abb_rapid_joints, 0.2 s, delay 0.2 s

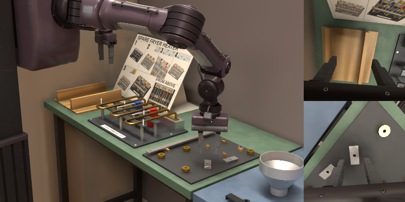R joints 80 82 -112 100 -58 -7 70, 363 -449 62, 0 0 -100, -59 80 0, 38. L joints 101 36 -118 70 -72 16 -65, 585 284 192, 0 0 -100, -17 -99 0, 70. Torso joints 794. Base. Camera -755 -1248 702, 69 65 -33, 68 -73 0
T_ROB_R: MoveAbsJ [80.0,82.4,-112.1,100.0,-58.4,-6.9,69.6], vmax, fine, tool0;
T_ROB_R: g_MoveTo 37.5;
T_ROB_L: MoveAbsJ [100.9,35.9,-118.2,70.0,-72.2,15.5,-65.3], vmax, fine, tool0;
T_ROB_L: g_MoveTo 69.5;
Set_torso [794.0];
Set_base [0.0,0.0,0.0];

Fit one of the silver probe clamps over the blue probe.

T_ROB_R: MoveAbsJ [76.0,79.3,-113.4,96.3,-53.2,-6.6,69.5], vmax, fine, tool0;
Set_base [0.0,-0.2,0.0];
